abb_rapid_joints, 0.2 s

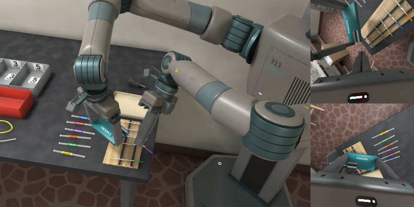R joints 114 47 -117 98 -70 85 42, 587 -325 123, -14 -1 -99, 5 -100 0, 109. L joints 102 -15 -97 95 71 -91 -156, 534 -223 124, 52 3 -85, -85 -5 -53, 3. Torso joints 612. Camera 949 204 844, -54 -49 -68, -72 69 7
T_ROB_R: MoveAbsJ [113.7,47.3,-117.1,97.9,-70.3,84.9,41.8], vmax, fine, tool0;
T_ROB_R: g_MoveTo 108.7;
T_ROB_L: MoveAbsJ [101.9,-15.1,-97.3,95.0,71.2,-91.3,-155.7], vmax, fine, tool0;
T_ROB_L: g_MoveTo 3.0;
Set_torso [611.6];

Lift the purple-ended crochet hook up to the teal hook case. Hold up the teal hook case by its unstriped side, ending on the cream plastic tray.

T_ROB_R: g_MoveTo 98.7;
T_ROB_L: MoveAbsJ [101.8,-18.3,-97.3,90.2,71.1,-90.9,-157.9], vmax, fine, tool0;
T_ROB_L: g_MoveTo 0.0;
